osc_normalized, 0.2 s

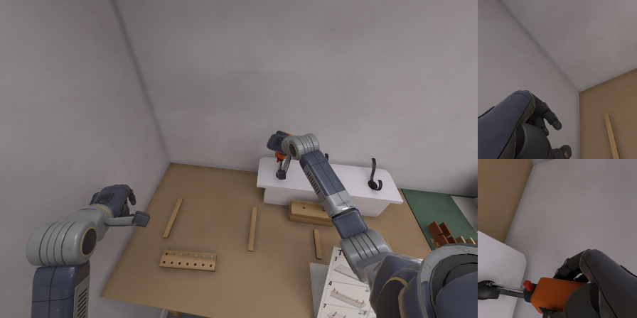R 667 -304 1147, 42 -49 -76, 75 66 -2, 36, tips 13 19 124, 21 70 125, 4 71 125, -13 69 122, -28 67 109. L 458 213 1216, 26 0 -97, -97 0 -26, 13, tips 15 -27 124, 15 -67 126, 6 -43 74, -10 -41 66, -22 -39 60. Base. Camera 111 -15 1708, 69 -14 -71, -20 -98 0

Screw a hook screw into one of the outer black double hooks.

[0.004, -0.002, 0.026, 0.000, 0.000, 0.000, 0.56, 0.009, -0.001, 0.001, 0.005, 0.007, 0.003, 0.000, 0.000, 0.000, 0.000, 0.000, 0.000, 0.000, 0.000, 0.000, 0.003, -0.002, 0.000, 0.000, 0.000, 0.000, 0.72, 0.000, 0.000, 0.000, 0.000, 0.000, 0.000, 0.000, 0.000, 0.000, 0.000, 0.000, 0.000, 0.000, 0.000, 0.000, 0.000, 0.000, 0.000]
